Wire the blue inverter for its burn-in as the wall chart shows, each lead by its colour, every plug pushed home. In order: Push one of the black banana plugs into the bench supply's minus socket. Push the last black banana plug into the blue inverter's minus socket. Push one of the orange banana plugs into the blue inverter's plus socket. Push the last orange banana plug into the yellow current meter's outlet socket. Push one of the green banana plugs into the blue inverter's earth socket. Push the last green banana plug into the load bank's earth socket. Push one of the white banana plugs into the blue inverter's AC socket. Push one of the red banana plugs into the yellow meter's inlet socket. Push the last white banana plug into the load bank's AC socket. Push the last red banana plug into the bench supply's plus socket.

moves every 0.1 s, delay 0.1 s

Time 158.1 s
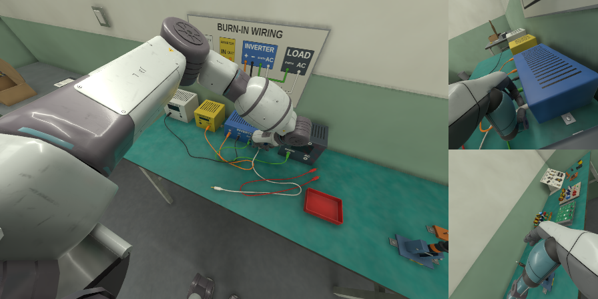C551 R648582227498518598599513500119t521486652i530630654m506630655e542641132 L544648374507598517592500462000t524454633i527429636m509444578e472537358 E526551

hold
L506500504i505522486
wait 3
L505500505
L503500505e504496499
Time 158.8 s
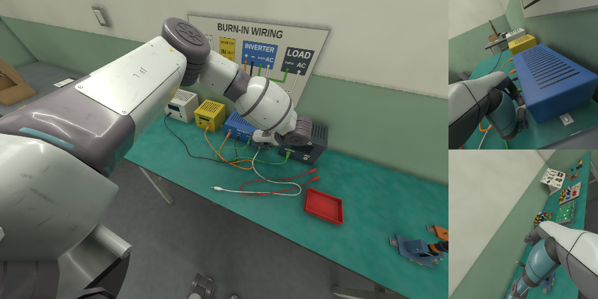C551 R648582227498518598599513500119t521486652i530630654m506630655e542641132 L544648375507598517592500462000t523453633i527428636m509444578e472537358 E526551

L501500502e501496500
L500501498t503485492i503517490
L500501498t501495497i501506497
L500500499t499500500i498500500
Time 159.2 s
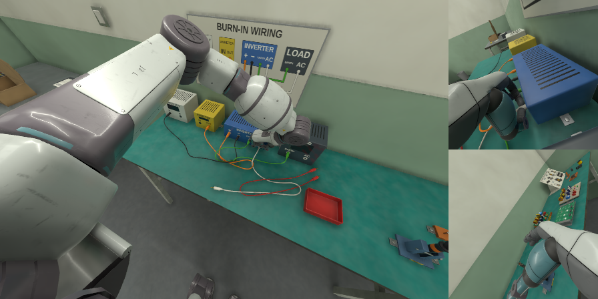C551 R647582227498518598599513500119t521486652i530630654m506630655e541640131 L543648374507598517592500462000t524453633i529428636m509444578e471536357 E526551

Lt498501500i494499499
Lt499501500i498499500
Lt499501500i499499500
Lt499504500i499497500
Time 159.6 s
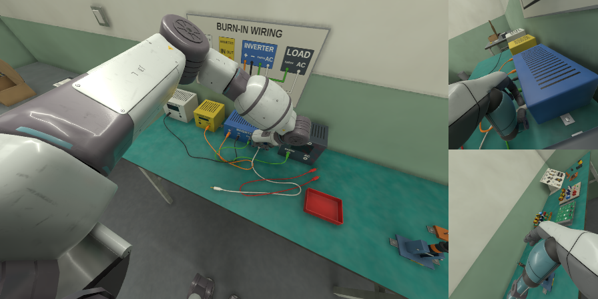C551 R647582227497518598599513500119t521486652i530630654m506630655e541640131 L543648374507598517592500461000t524455633i527427636m509444578e471536357 E526551

Lt499505500i499496500
Li499496500
Lt501501500i500498499m500501504
Lt501500500i500500499m500502508
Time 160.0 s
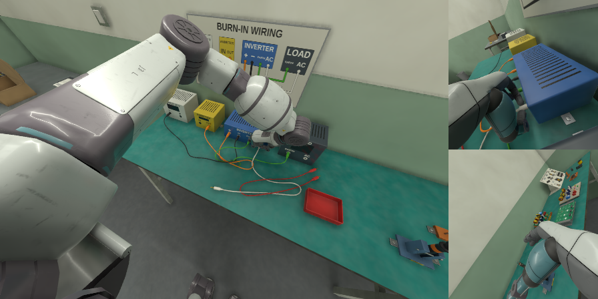C551 R647581227498518598599513500119t521486652i530630654m506630655e541640131 L543648374507598517592500461005t523459633i526423637m509444578e471536357 E526551

Li500501499m500502509
L500499500i500501500m500501509
L500494499t501500500i500501500m500499507
L499488496
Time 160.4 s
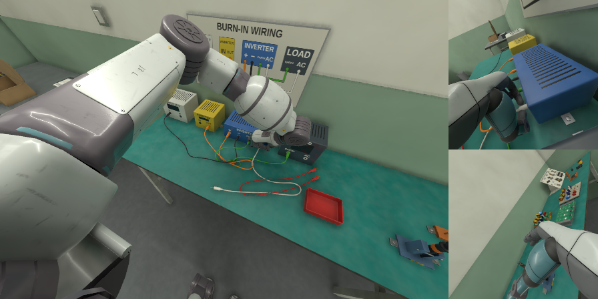C551 R647581227497518598599513500119t521486652i530630654m506630655e541640131 L543648374507598517592500461004t523459633i526423636m509447588e471536357 E526551

L495483490500501500500
L493481483500503501500
L502482474501506502500
L517485469501508503500t500501501i500499500m499500501
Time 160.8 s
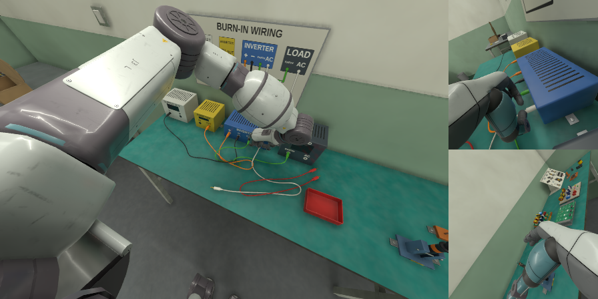C551 R647581227497518598599513500119t521486652i530630654m506630655e541640131 L542642370507598517591501459004t524459633i526424636m509446592e469531358 E526551

L534492470501509505500
L547496474502510505500t500501500e550499485
L553499477502511504500e555501481
L554499479502511504500
